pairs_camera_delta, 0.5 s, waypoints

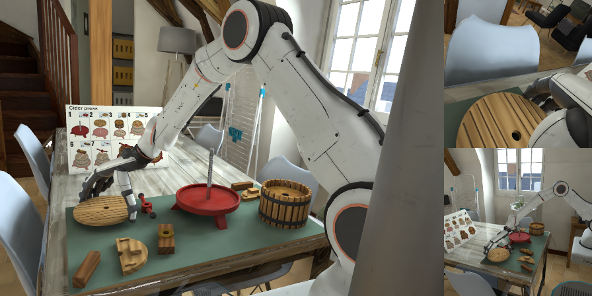R -341 184 881, -18 98 11, -90 -21 39, 136, tips 22 -25 169, 30 162 168, 6 163 169, -18 159 167, -40 156 140. Base. Camera 463, 9 -96 -25

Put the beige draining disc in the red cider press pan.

position x=+14 y=-68 z=-16 rotation rx=-0.4 ry=+0.3 rz=+0.3 thumb thumb_x=-1 thumb_y=+9 thumb_z=+3 index index_x=-1 index_y=-11 index_z=+4 middle middle_x=+1 middle_y=-3 middle_z=+1 ring ring_x=+0 ring_y=+0 ring_z=+0 little little_x=+0 little_y=+0 little_z=+0
